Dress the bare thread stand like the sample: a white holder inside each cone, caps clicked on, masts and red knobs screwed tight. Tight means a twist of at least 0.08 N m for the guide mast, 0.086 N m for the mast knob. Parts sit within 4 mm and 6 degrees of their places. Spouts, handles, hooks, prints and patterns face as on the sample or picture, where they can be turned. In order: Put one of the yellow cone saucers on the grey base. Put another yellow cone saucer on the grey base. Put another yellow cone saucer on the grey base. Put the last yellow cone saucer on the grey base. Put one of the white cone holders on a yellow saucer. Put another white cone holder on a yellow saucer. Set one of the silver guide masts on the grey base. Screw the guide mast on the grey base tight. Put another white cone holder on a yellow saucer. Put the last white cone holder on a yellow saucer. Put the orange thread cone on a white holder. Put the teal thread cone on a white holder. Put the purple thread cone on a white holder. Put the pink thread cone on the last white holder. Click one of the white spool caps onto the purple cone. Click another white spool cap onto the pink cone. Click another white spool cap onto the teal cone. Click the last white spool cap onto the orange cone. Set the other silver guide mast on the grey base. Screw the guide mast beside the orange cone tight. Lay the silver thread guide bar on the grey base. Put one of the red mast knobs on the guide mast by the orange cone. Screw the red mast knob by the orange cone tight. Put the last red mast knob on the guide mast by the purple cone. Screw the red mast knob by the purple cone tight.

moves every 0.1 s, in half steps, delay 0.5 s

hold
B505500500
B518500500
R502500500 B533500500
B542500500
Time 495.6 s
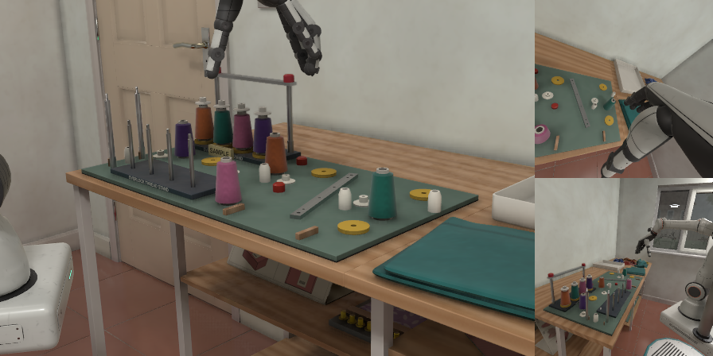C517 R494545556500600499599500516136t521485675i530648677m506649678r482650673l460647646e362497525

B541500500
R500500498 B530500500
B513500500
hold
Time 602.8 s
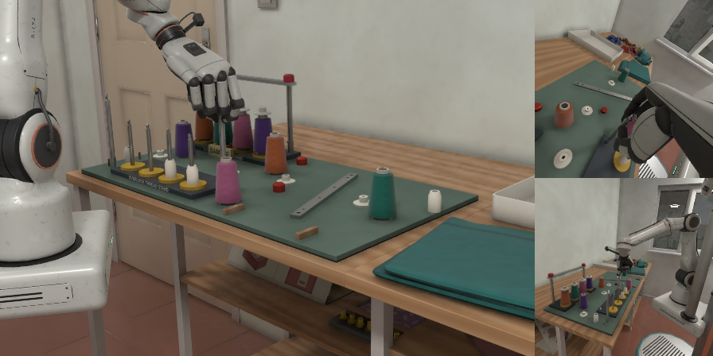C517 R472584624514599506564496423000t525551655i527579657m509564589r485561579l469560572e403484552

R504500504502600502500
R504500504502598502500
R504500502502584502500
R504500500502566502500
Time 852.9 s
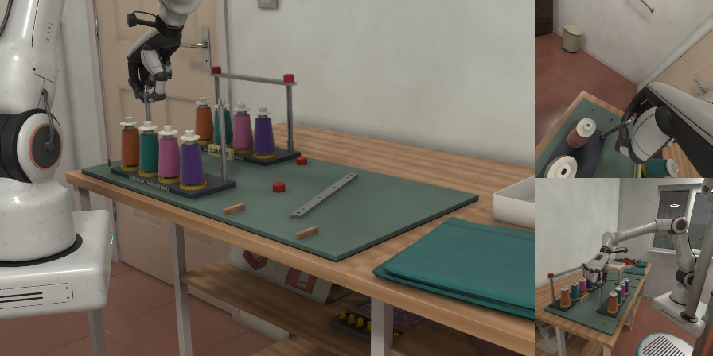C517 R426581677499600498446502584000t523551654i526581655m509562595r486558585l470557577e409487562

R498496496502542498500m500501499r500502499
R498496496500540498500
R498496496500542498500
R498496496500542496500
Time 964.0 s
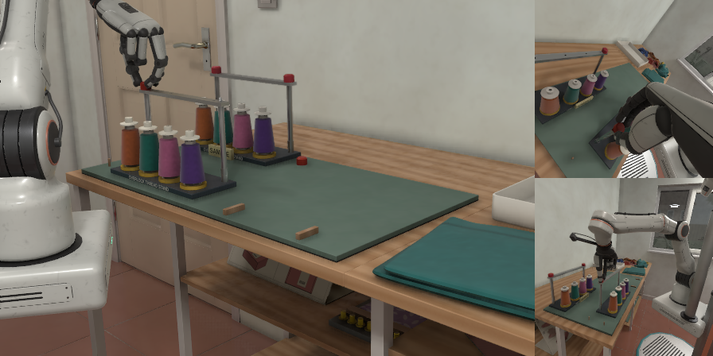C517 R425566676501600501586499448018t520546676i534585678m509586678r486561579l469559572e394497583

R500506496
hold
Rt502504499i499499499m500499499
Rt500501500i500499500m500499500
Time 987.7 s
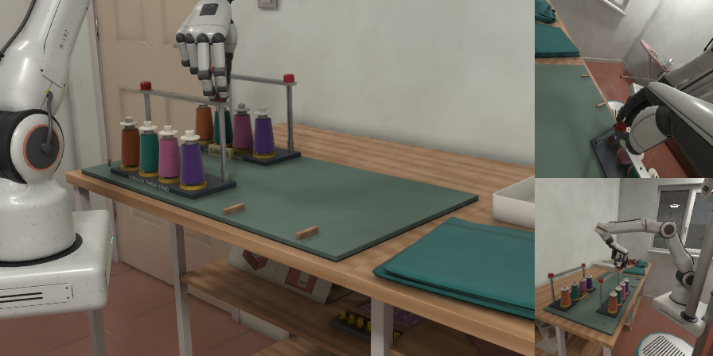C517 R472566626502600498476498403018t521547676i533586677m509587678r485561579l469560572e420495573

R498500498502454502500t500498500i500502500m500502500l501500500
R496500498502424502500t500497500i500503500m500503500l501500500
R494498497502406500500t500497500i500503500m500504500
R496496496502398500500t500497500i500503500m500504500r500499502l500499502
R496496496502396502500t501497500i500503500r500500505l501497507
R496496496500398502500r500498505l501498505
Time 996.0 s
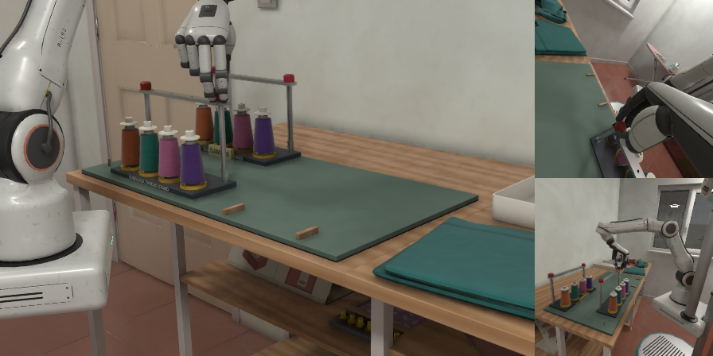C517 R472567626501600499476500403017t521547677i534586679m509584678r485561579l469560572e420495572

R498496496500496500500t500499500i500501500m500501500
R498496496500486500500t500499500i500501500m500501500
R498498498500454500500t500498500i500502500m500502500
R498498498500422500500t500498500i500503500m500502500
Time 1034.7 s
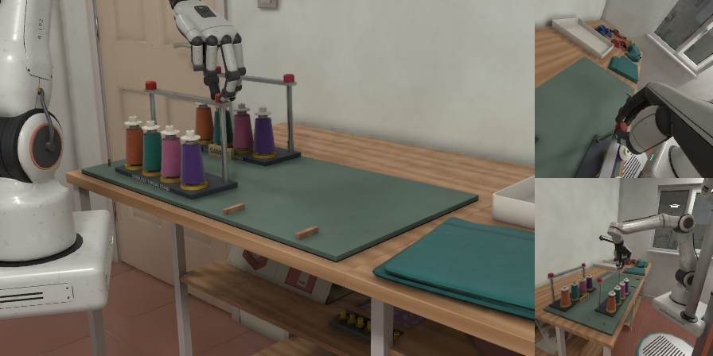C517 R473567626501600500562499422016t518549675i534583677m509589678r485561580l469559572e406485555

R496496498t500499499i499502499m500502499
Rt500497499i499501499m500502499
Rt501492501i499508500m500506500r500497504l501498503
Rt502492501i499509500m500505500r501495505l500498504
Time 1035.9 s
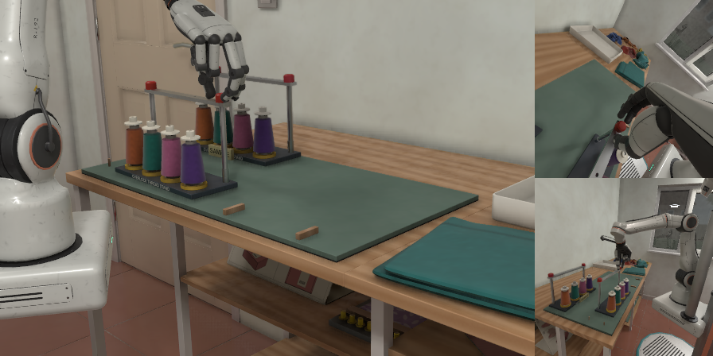C517 R472566626501600499572499431037t520538676i534598678m509596678r486557588l469556580e404484552

R498498498500440498500
R500496498502454498500l500499501
R500498496502470500500
R500498496502484500500
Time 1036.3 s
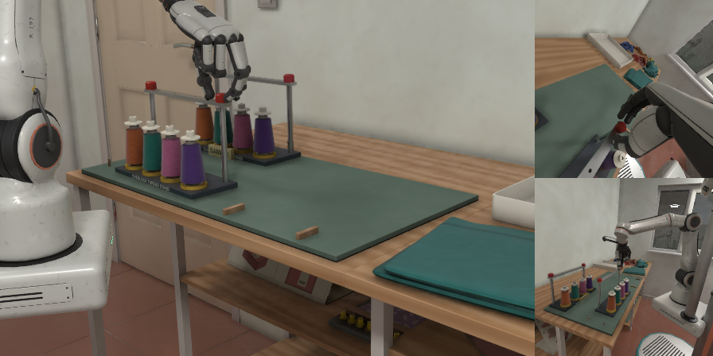C517 R472567625500600499587499450037t521537677i533596678m509596678r486556592l469556582e401482544

hold
R498498498502498498500
hold
R500498498500500500500
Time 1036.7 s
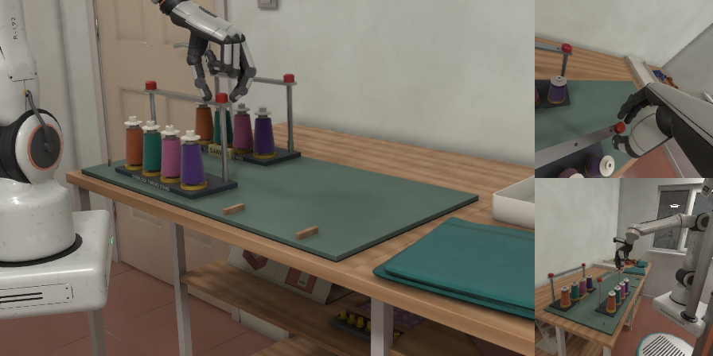C517 R472567624500600499600500495037t521537677i533596678m509596678r486557594l470556584e395481531

hold
hold
hold
Rt500506500i500496500m500494500
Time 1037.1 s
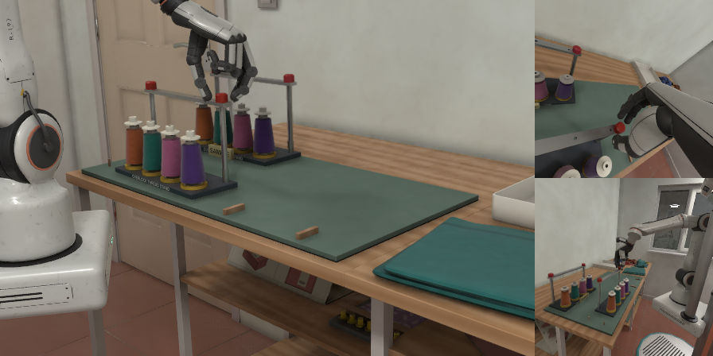C517 R472567624501600499600499502037t521537677i533596678m509596678r486557594l469555584e394481528

Rt500512500i500490500m500489500
Rt500512500i500489500m500488500
Rt500506500i500489500m500495500
Rt500502499i500501500
Rt501513496i499497498m500494497r500500498l501500499
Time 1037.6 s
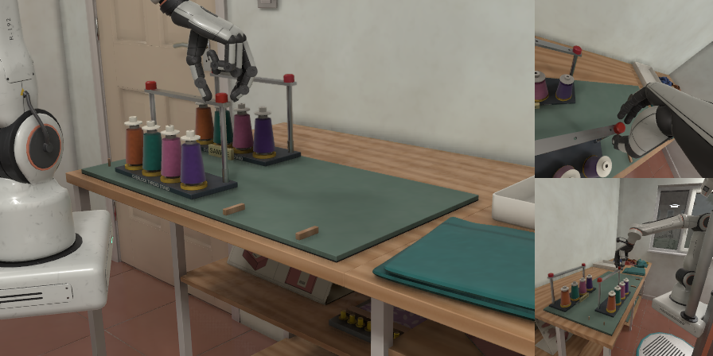C517 R472567624501600499600499502037t521537677i533596678m509596678r486557594l469555584e394481528

Rt502526491i498491496m499489494r500500496l501501496
Rt503533488i498485495m499485493r500500496
Rr500500496l501501496
Rr500500496l501501497
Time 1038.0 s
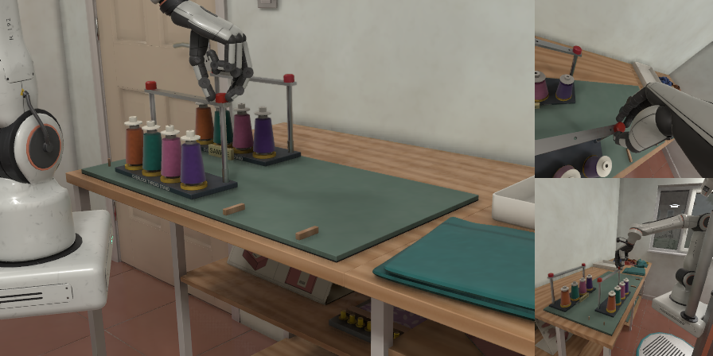C517 R472567624501600499600499502019t521545678i534586678m509585679r486557594l469555584e394481528

R502498498500502500500r500501496l501501497
R500498498500506500500r500501496l500501497
R500498498500520500500
R500498498500538500500r500501496l500501497
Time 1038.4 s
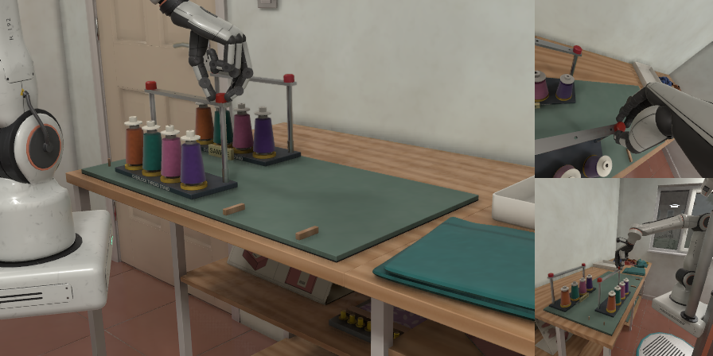C517 R472567624500600499600500502016t521547676i533586677m508584677r486557590l470556581e394481528

R500498498500552500500
R500498498500562500500t506531488r499501497l500501497
R502498498500566502500
R500498498498566502500t510531488m499485493r499502498
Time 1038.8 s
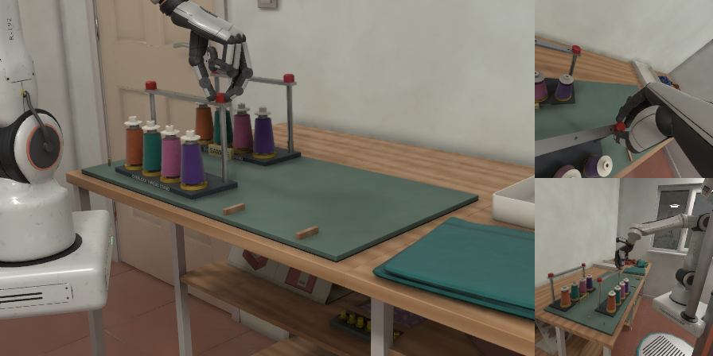C517 R472567624500600499600500500016t521548676i534585677m508584677r486558585l470558577e394481529

R500498498498552502500
Rt513531489r500502499
R500498496500506502500
Rt516531489m500484493
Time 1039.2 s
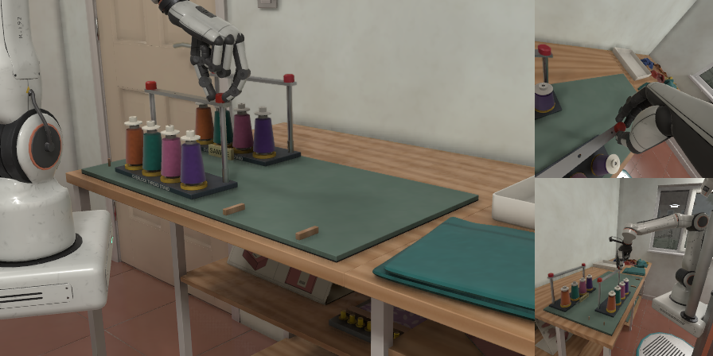C517 R472567624501600500594499465015t516548676i534584677m509584678r486559582l470559574e398481538

R500498496500502500500
hold
Rt517532488i496488495
R500498498500498502500t509516496i498494498m500492497
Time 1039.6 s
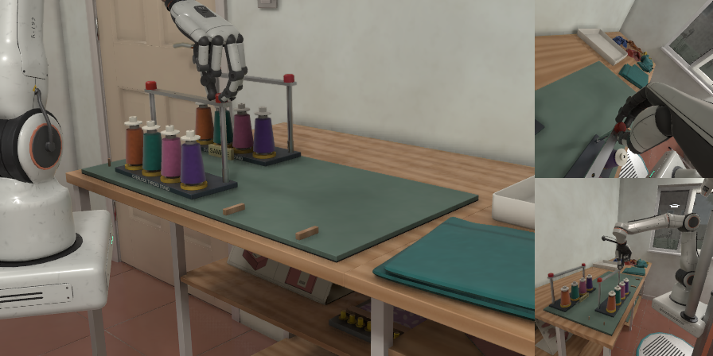C517 R472567625500600500576500435014t514549676i534583677m508585678r486560580l469559573e403483549

R500498496500490502500t499500500i500499500m500499500
R500498496500484500500t499499500i501500500m500501500
R498498498500482500500t499499500i500501500m500502500
R498498498500486500500t499500499i500502499m500502499
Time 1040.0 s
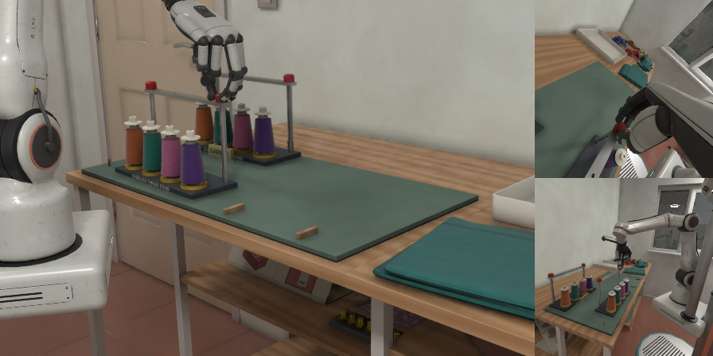C517 R472567625501600500576499435014t515548676i535584677m509585678r486561580l469559573e403483549

Rt499499499i500503499m500503499
Rt502492500i500510500m500508500r500499502l500499502
Rt505491500i499511501m500508500r500497509l501497508
R500498498t505494500i499506501r500499507l500499506
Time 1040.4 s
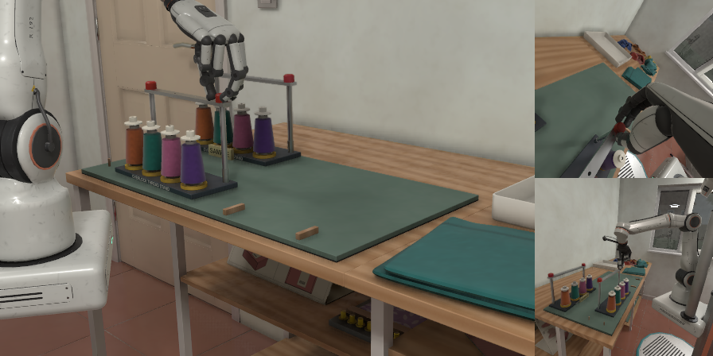C517 R472567624500600499581500442019t515545677i535585677m509586678r486561580l469559573e402482547

Rt504498500m500502500r500499503l500499503
Rr500500503l500500502
R500496498
Rl501500502
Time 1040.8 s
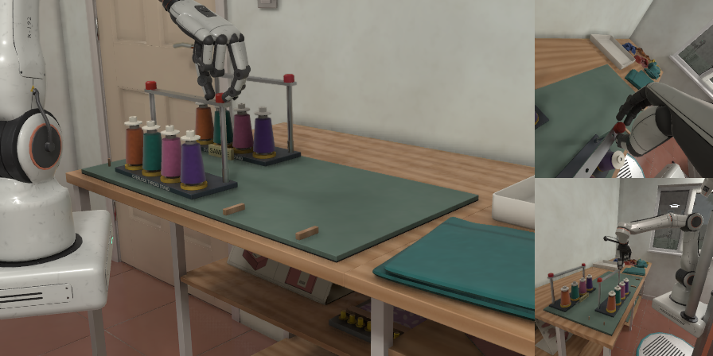C517 R472567624500600499584500446031t516541676i535593677m509592678r486560581l469558574e401482545

R502498498r500500503l501500502
Rl501500502
Rr500500503l500500502
R498496498t501496500i500504500m500504500r500499502l500499502
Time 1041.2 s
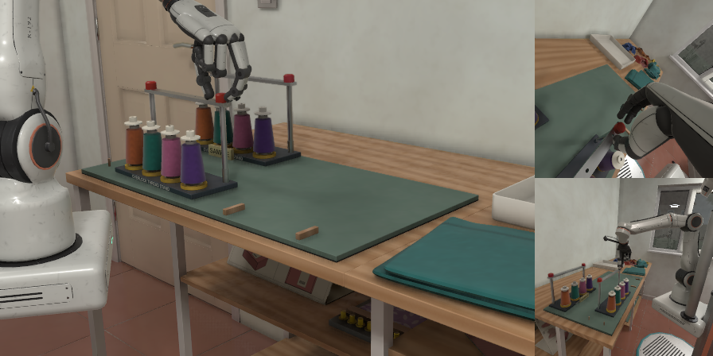C517 R472567624500600499584500446038t521537676i534596678m509596677r486558588l469557580e401482545

R496482496t501491500i500509500m500510500
R495464493t500490500i500510500m500511500l501499501
R486448483
R475438471
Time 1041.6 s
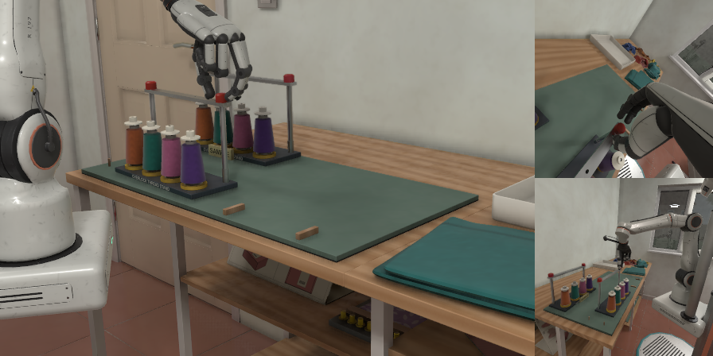C517 R473566625500600499584500446038t521537676i534596678m509596677r486558592l470556583e401482545

R469438465
R469444467
R476460474
R484474482
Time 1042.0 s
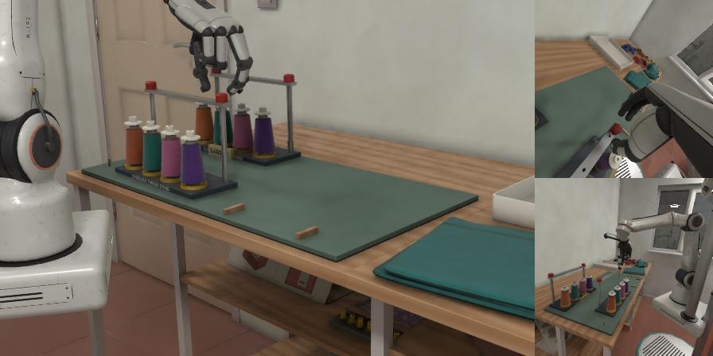C517 R472561624500600499584499446057t521528676i534605678m509606678r486557594l470555584e401482544

R493486489
hold
R500498496
hold
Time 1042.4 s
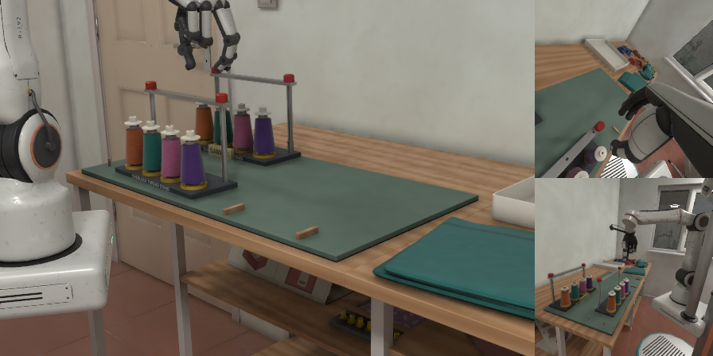C517 R466549617501600500584499446060t521526676i534607678m509608678r486557594l470555584e397481536

hold
hold
hold
hold
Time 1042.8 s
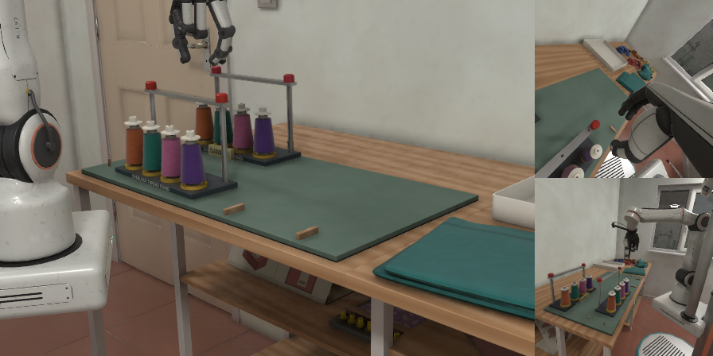C517 R464546616500600500584499446060t521526676i534607678m509608678r486557594l470555584e396481533

hold
hold
hold
hold
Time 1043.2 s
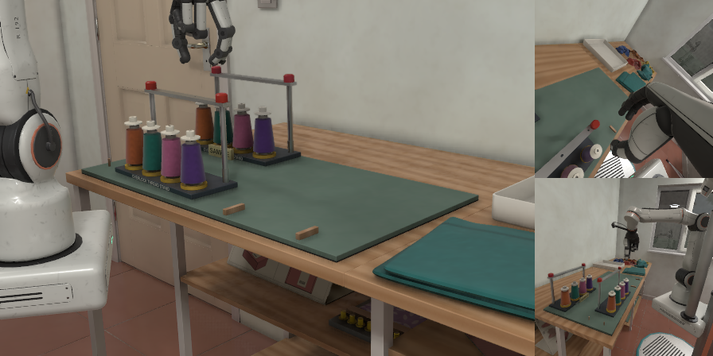C517 R464546616500600499584499446060t521526676i534607678m509608678r486557594l470555584e396481533

hold
hold
hold
hold
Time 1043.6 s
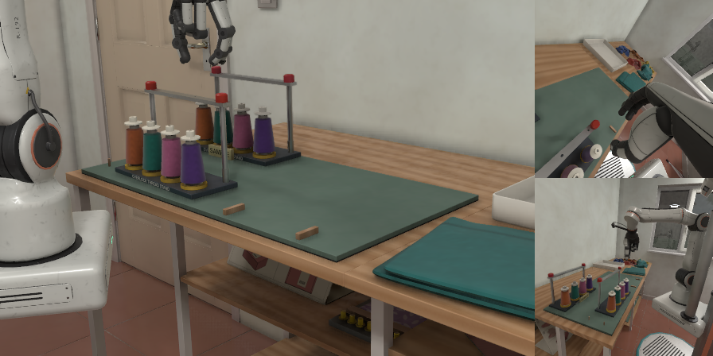C517 R464546616500600499584499446060t521526676i534607678m509608678r486557594l470555584e396481533

done
